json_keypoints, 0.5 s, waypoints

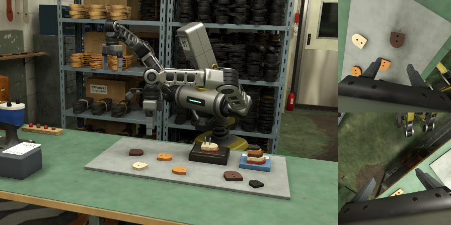R 356 -348 285, 0 0 -100, 0 100 0, 110. L 515 129 117, 0 0 -100, -75 -66 0, 70. Base. Camera 1389 1110 512, -68 -69 -24, -72 70 4
{"right": {"points": [355.7, -347.5, 404.9, 355.8, -412.6, 284.9, 355.8, -282.6, 284.8]}, "left": {"points": [515.3, 129.0, 236.8, 481.1, 99.5, 116.9, 548.3, 158.9, 116.7]}, "base": [0.0, 0.0, 0.000]}

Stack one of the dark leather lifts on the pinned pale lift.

{"right": {"points": [355.8, -347.8, 404.8, 355.8, -412.7, 284.8, 355.8, -282.7, 284.8]}, "left": {"points": [556.1, 85.9, 176.5, 523.5, 55.1, 56.5, 588.1, 117.3, 56.5]}, "base": [-0.2, 0.0, 0.000]}
